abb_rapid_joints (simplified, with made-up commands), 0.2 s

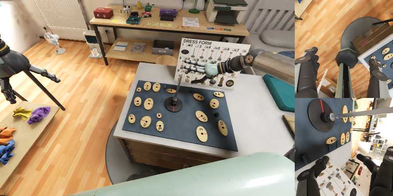R joints 74 70 -90 77 -38 42 40, 597 -371 168, 37 73 -57, 15 56 81, 72, tips 0 -48 145, 23 103 129, 0 41 147, -23 103 129. L joints 139 46 -135 101 -79 30 -112, 496 343 332, 1 1 -100, 40 -92 0, 126, tips 0 76 145, 23 -74 147, 0 -74 147, -23 -74 147. Torso joints 737. Base. Camera 98 -15 681, 60 -11 -79, -19 -98 0
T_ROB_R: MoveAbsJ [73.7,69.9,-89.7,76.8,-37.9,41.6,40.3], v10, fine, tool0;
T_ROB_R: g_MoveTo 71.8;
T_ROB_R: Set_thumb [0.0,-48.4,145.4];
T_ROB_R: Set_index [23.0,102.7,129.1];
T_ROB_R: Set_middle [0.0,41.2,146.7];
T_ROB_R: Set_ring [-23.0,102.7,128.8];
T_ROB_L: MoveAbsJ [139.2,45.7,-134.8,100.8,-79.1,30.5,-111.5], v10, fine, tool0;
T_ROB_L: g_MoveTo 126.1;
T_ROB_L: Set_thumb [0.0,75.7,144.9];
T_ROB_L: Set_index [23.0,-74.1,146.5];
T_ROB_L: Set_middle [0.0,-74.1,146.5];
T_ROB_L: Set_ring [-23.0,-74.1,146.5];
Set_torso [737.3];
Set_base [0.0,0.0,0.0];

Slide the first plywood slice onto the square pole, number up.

T_ROB_R: MoveAbsJ [83.3,64.9,-96.9,77.9,-42.7,32.5,20.2], v200, fine, tool0;
T_ROB_R: g_MoveTo 62.4;
T_ROB_R: Set_thumb [0.0,-46.4,145.4];
T_ROB_R: Set_index [23.0,101.9,129.0];
T_ROB_R: Set_middle [0.0,33.2,146.7];
T_ROB_R: Set_ring [-23.0,101.7,129.8];
T_ROB_L: MoveAbsJ [139.3,45.7,-134.8,100.8,-79.1,30.5,-111.6], v10, fine, tool0;
Set_base [0.0,0.3,0.0];
